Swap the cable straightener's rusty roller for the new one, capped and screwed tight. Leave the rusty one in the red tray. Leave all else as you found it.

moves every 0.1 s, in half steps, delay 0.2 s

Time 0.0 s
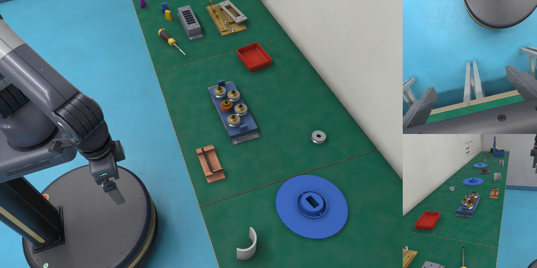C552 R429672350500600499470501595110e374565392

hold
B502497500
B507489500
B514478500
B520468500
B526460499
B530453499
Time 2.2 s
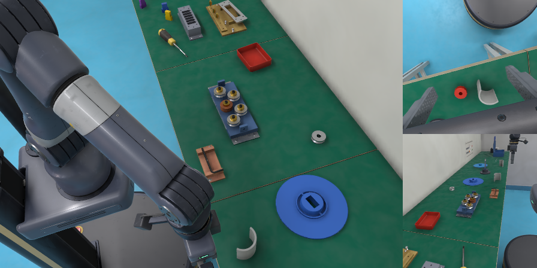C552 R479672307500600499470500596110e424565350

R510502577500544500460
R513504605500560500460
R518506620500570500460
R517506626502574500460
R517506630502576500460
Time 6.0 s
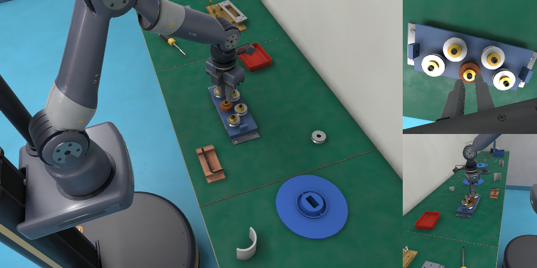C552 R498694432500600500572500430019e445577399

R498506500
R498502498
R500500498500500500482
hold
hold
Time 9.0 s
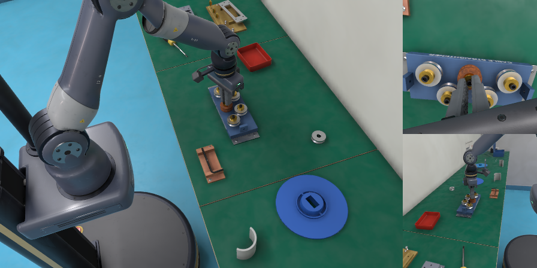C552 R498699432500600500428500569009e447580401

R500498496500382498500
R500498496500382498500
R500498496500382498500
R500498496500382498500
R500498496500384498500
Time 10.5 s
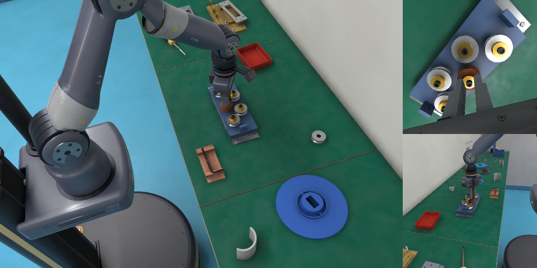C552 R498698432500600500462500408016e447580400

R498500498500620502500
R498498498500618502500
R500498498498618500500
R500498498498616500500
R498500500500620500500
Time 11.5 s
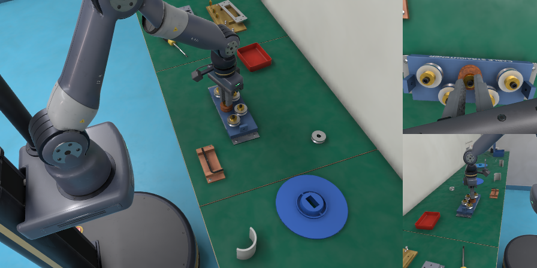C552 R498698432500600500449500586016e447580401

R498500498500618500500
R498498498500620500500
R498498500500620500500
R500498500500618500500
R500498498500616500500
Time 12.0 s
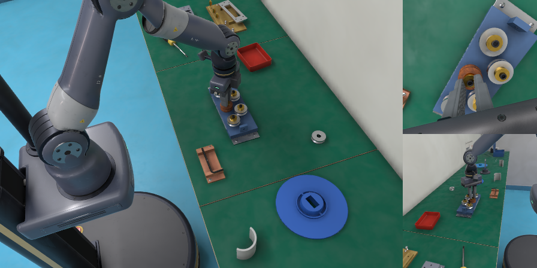C552 R498698432500600500555500583016e447580401

R498498498500620500497
R498500498500618500500
R500500500500610500497
R500498498500568500500
R498498498500526500497
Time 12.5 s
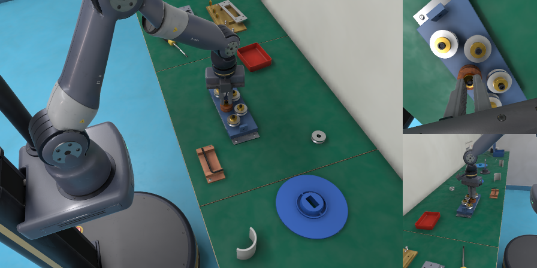C552 R498699432500600500599500489012e447580401

hold
hold
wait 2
R500498498500450500500
R500498498500400500500
R500498498500382500500
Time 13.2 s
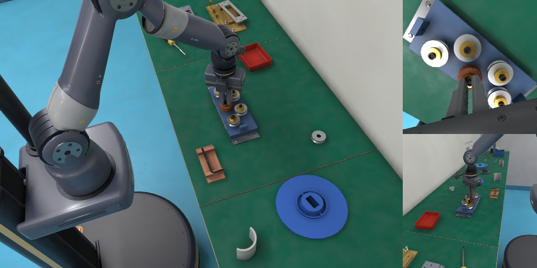C552 R498698432500600500595500468009e447580401

R500498498500384500500
R500498498502380500500
R500498498502380500500
R498498498502380498500
R498498498500382498500
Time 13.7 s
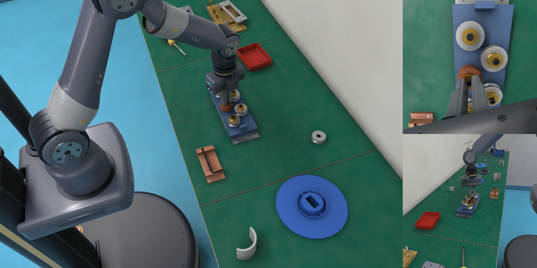C552 R498698432499600500576501565009e448580401

R498498498500382500500
R498498498500380500500
R498498498502380500500
R498498498500380500500
R498498496500382500500
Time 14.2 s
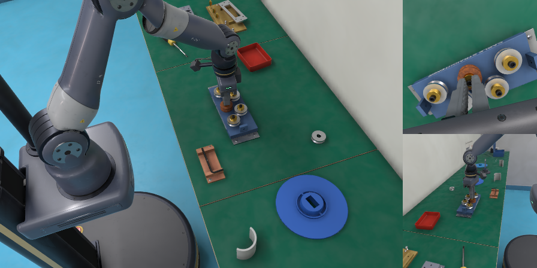C552 R498698432500600500476500597009e447580401

R498498496500382500500
R498498496502382500500
R500498496502384498500
R500498496500382498500
R500498496500382498500
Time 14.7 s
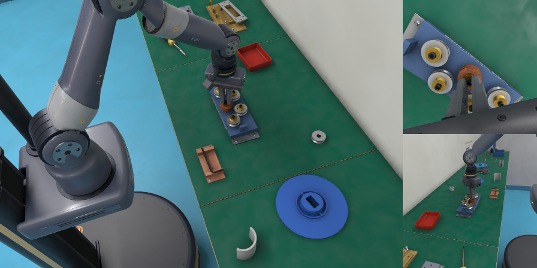C552 R498698432499600500402499520009e447580401

R500498498500380500500
R500498498500380498500
R500498498500382498500
R498498498500382498500
R498498498500380500500
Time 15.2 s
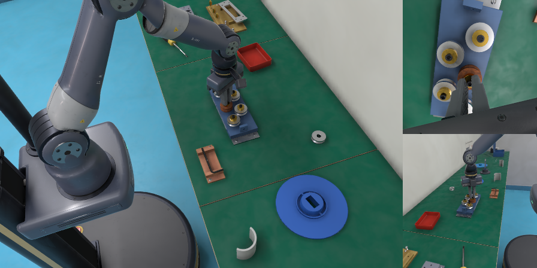C552 R498698432500600500438500421009e447580401

R498498498500396500507
R498498498500480500500
R500498498500570500500
R500500498500612500500
R498500498500616500500
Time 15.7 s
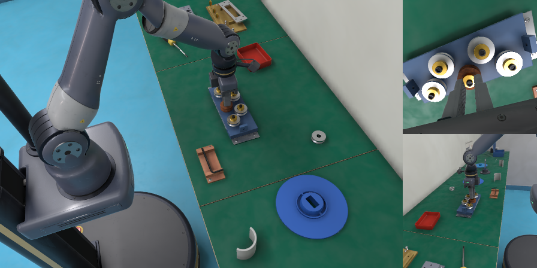C552 R498698432500600500514500401016e447580401

R498498498500620500500
R500498498500620500500
R500500498500620500500
R498500500500618500500
R498498500500620500500
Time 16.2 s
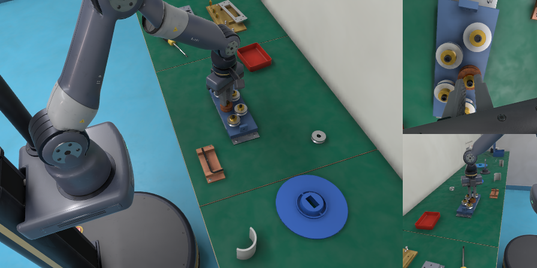C552 R498698432500600500419500441016e447580401

R498498498500620502500
R498498498500620502500
R500498498498618500500
R500498498498616500500
R498500498500616500500
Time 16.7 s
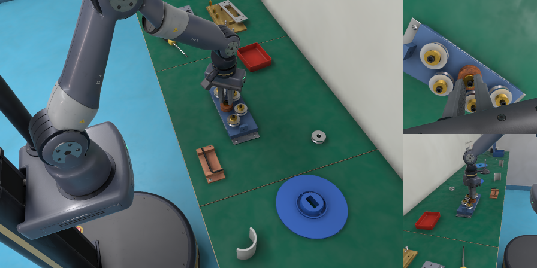C552 R498698432500600500412500547016e447580401

R498500498500620500500
R500498500500618500500
R500498500500618500500
R498498498500618500500
R498500498500616500500
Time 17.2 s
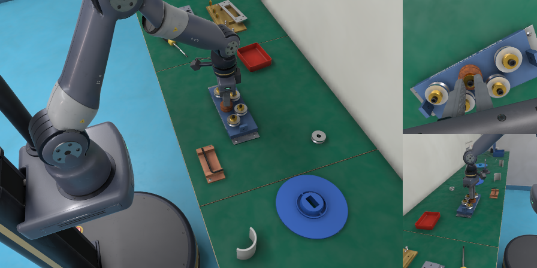C552 R498698432500600500502500600016e447580401

R498500498500616500500
R500498498500618500500
R500498498500620500497
R500498498500618500500
R498498498500610500500
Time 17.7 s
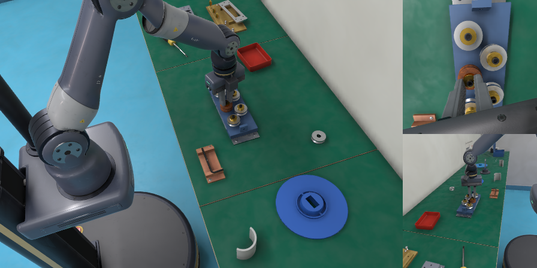C552 R498698432500600500591500542016e447580401

R498498500500568500497
R498500500500524500500
R500500498500504500497
hold
hold
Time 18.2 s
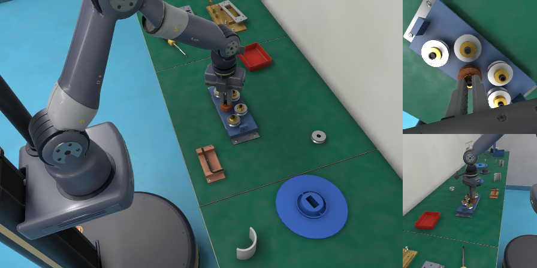C552 R498698432500600500595500469010e447580401

hold
R500498498500450500500
R500498498500400500500
R500498498502382498500
R500498498502380498500
R500498498500382500500
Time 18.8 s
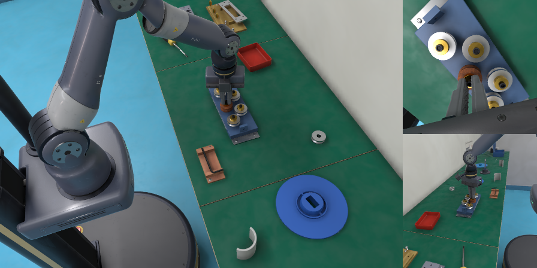C552 R498698432500600500600500504009e448580401

R500498498500380500500
R500498498500382498500
R500498498502380498500
R500498498502382500500
R500498498500382500500
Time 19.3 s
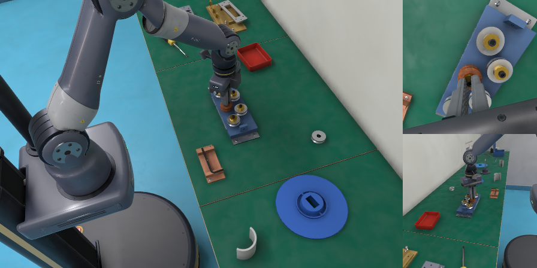C552 R498698432500600500540500592009e447580401

R500498498500382498500
R500498498500380498500
R500498498500382500500
R500498498500380500500
R500498498502380500500
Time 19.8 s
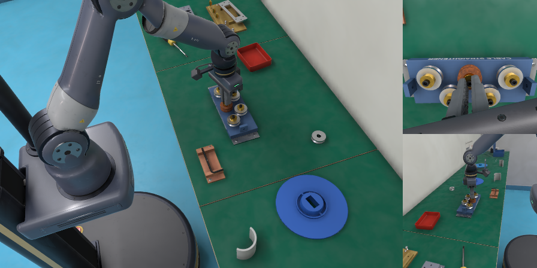C552 R498698432500600500436500577009e447580401

R500498498502380498500
R500498498502382498500
R500498498500382498500
R500498498500382498500
R500498498500380498500
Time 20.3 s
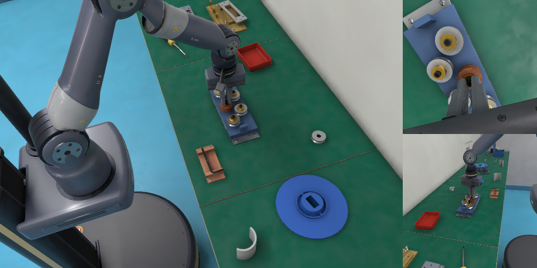C552 R498698432500600500403500476009e447580401

R500498498500382500500
R500498498500384500500
R500498498502382498500
R500498498502398498508
R500498498500480500500
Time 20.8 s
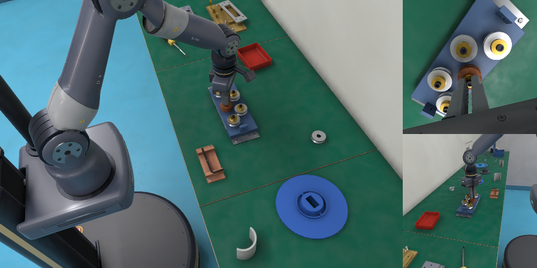C552 R498698432499600499478499402009e447580401

R500498498500570500500
R498500498500612500500
R498500498500618500500
R498498498500618500500
R498498498500620500500
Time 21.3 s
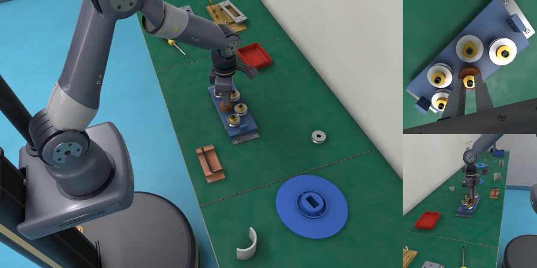C552 R498698432500600500473500404017e447580401

R498498498500618502500
R498500498500616502500
R500500498498618500500
R500498500498616500500
R498498500500620500500
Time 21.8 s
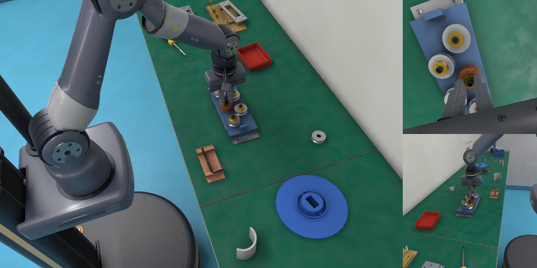C552 R498698432500600500402500482017e447580400

R498500498500620500500
R498500498500618500500
R500498498500618500500
R500498498500618500500
R498498498500620500500
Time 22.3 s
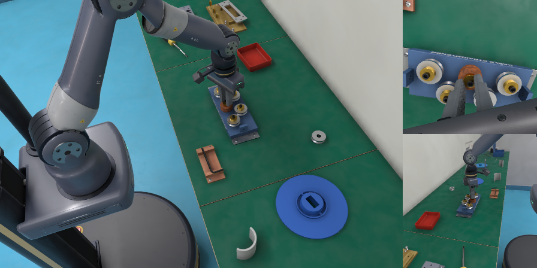C552 R498698432500600500440500580017e447580401

R498498498500618502500
R498498500500618500500
R500500498500618500500
R498498498500616500500
R500498498500618500500
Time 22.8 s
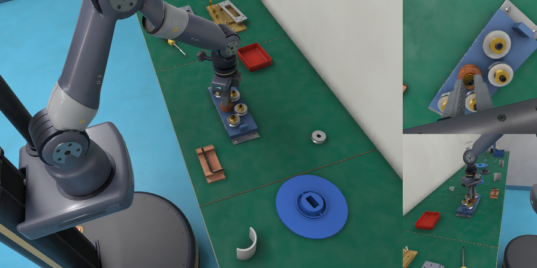C552 R498698432500600500546500589017e447580401

R498498500500620500497
R498500498500618500500
R498500498500612500497
R500498498500570500500
R500498498500526500497
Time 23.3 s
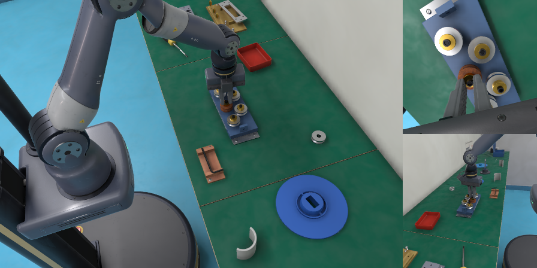C552 R498698432500600500600500499014e447580401

hold
hold
hold
hold
R500498498500450500500
R500498498500400500500
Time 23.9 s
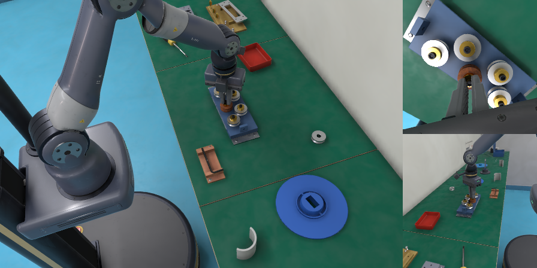C552 R498698432500600500595500469009e447580401

R500498498500384498500
R500498498502382498500
R500498498502384500500
R498498498500384500500
R498498498500380500500
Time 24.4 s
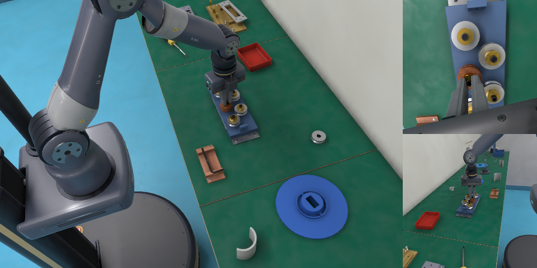C552 R498698432500600500583500556009e447580401

R498498498500382500500
R498498498500382500500
R498498498500382500500
R498498498502382500500
R498498498502380500500
